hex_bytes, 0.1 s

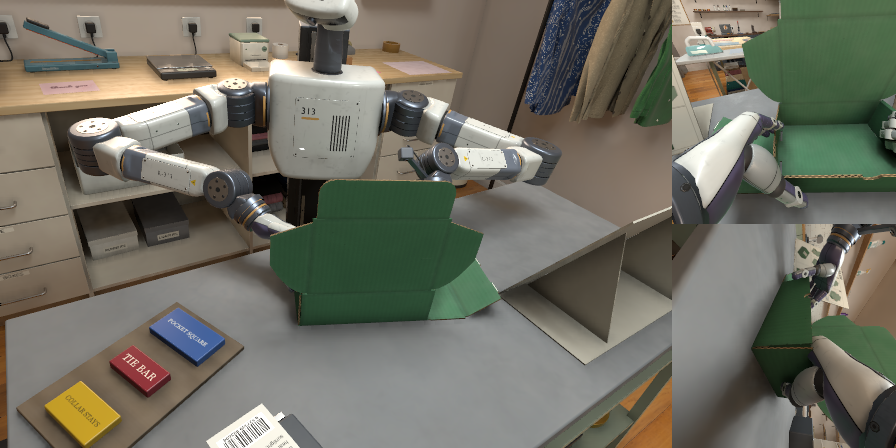R -20 537 613, 20 70 -68, 98 -15 13, 3, tips 4 40 122, 21 57 124, 4 59 124, -12 61 121, -28 64 109. L 189 512 685, -48 81 -33, -43 11 89, 96, tips 15 13 122, 22 -106 124, 2 -110 124, -12 -108 121, -28 -105 102. Base. Camera 562, 5 54 84, 100 -10 0

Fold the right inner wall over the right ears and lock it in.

800800800800800800FFF8008008008008008008008008008008008008008008008008008008008008000008008008007F37FA7FA800800800800800800800800800800800800
